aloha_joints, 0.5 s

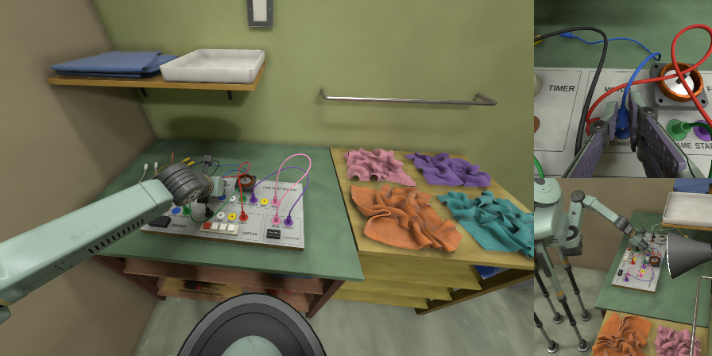R joints -91 105 86 138 104 46 -43, 684 65 68, 65 -19 -74, -28 -96 0, 13. Torso joints 558. Base. Camera 237 -15 512, 72 -13 -69, -18 -98 0
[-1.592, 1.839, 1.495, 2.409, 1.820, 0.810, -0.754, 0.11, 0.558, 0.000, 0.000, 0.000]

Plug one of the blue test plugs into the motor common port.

[-1.553, 1.889, 1.458, 2.360, 1.638, 0.910, -0.671, 0.09, 0.559, 0.000, 0.000, 0.000]
